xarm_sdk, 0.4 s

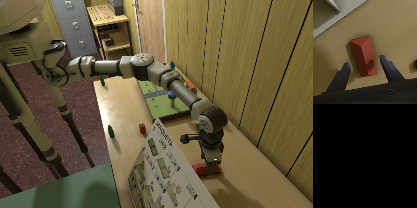R 763 -394 41, 0 0 -100, 6 100 0, 64. Base. Camera 557 -801 686, 8 78 -62, 98 -16 -8
arm.set_servo_cartesian([763.5, -393.7, 41.0, 179.9, -0.2, 176.3])
arm.set_gripper_position(495)
base.move(0.0, 0.0, 0.0)

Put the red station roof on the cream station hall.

arm.set_servo_cartesian([763.6, -393.1, 14.4, 180.1, 0.1, 176.3])
arm.set_gripper_position(186)
base.move(-0.2, 0.0, 0.0)
